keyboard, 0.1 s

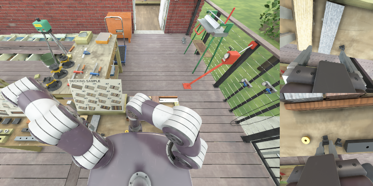R -33 853 212, -1 100 1, 99 1 13, 19. L -403 779 217, 0 100 0, 100 0 -2, 94. Base. Head 0 55. Camera 899, 0 82 58, 100 0 0

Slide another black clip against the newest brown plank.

R> d8 r17 w3 q1 x19
